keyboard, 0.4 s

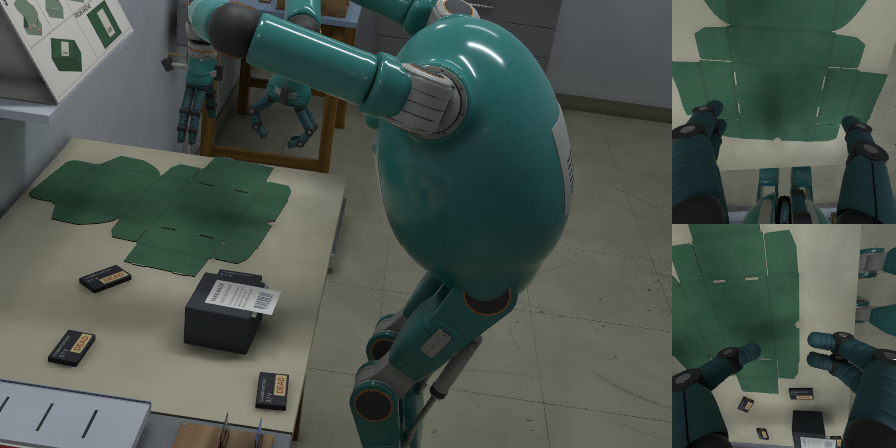R -33 799 1862, -13 99 3, 96 13 -23, 47, tips 0 -33 133, 12 31 131, -12 31 131. L -195 783 1875, 0 100 0, 22 0 97, 126, tips 0 75 145, 12 -74 147, -12 -74 147. Base. Camera 972, 5 46 88, 99 -11 0

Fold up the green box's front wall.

R> d1 f26 l1 x5 thumb 0 6 -5 index 0 -4 -1 middle 0 -4 -1 L> f28 l1
